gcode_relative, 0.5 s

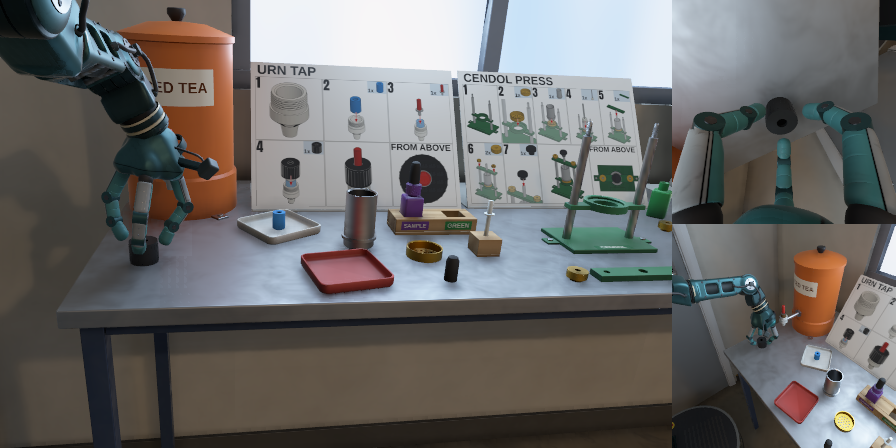R 483 31 39, -11 13 -99, -68 71 17, 51, tips 0 -34 153, 29 17 152, -29 17 152. Base. Camera -236 -262 334, 94 2 -34, 4 -100 5

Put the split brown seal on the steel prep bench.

G91 G1 X38.9 Y-22.2 Z107.9 A-3.9 B-4.2 C4.9 S31.7
M100 (thumb) 0.0 7.4 -1.0
M100 (index) -8.3 -4.5 -1.5
M100 (middle) 7.4 -4.6 -0.9
